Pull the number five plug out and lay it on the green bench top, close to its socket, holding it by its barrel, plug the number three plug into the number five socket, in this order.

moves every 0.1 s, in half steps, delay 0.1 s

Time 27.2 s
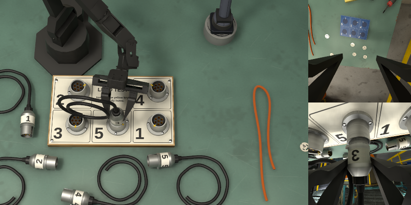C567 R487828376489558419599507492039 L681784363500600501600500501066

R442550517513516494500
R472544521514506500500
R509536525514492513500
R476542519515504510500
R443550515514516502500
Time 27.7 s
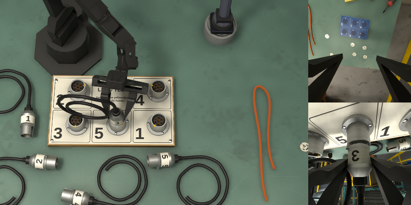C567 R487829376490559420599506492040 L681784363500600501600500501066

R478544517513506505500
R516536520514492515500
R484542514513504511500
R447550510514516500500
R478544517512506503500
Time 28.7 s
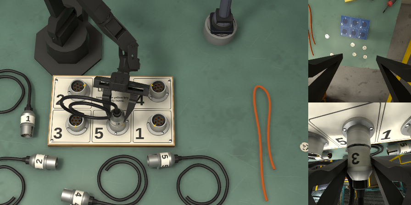C567 R487831376489559420599508492039 L681784363500600501600500501066

hold
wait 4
R483524510506504503500
R490510501502502502500
R499494492496500498500
R506478485490498497500
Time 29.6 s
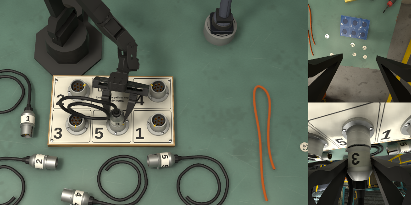C567 R487831376490559420599506492039 L681784363500600501600500501066

R508476485
hold
R505484489494500497500
R501490494496500498500
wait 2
R501492494496500498517
hold
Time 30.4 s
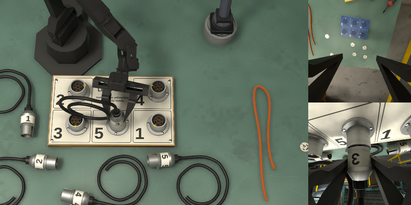C567 R487831376490558419600506492044 L681784363500600501600500501066

hold
R500494496
R500492498
R499486506
R500476518
R509454539502500498500
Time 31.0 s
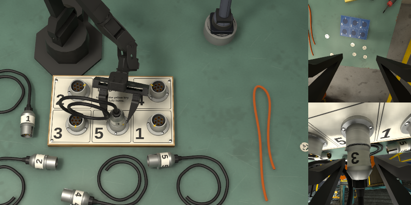C567 R487831376490558419600506492056 L681784363500600501600500501066

R515436559507500493500
R516428571521502491500
R515428575537504488500
R511432575549506486500
R509436574555508486500
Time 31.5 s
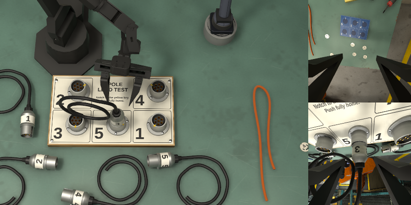C567 R488822386490566425600507493056 L681784363500600501600500501066

R509446563549506484500
R510456547537506488500
R507468527521504490500
hold
R504484502503502494500
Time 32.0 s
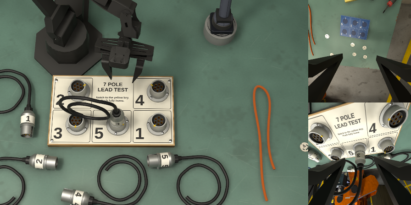C567 R489814398492586449600505492056 L681784363500600501600500501066

hold
hold
hold
hold
hold
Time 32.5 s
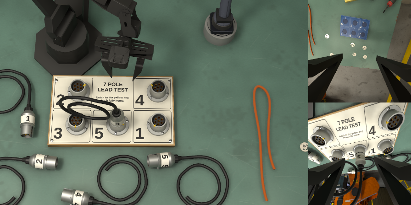C567 R489814399492587451600504492056 L681784363500600501600500501066

hold
hold
hold
hold
hold
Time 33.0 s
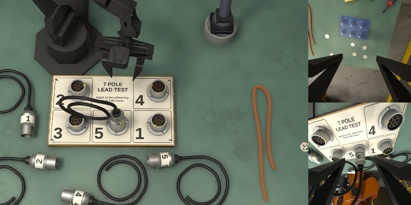C567 R489813399492587451600504492056 L681784363500600501600500501066

done
